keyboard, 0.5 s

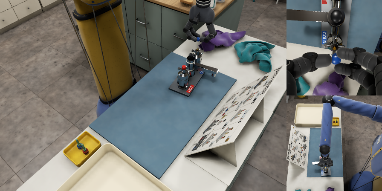R 215 687 955, 0 100 0, -84 0 55, 6, tips 0 -16 159, 15 13 160, -15 11 160. Camera 885, -5 74 67, 100 7 0

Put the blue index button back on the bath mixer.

> d2 f29 x6
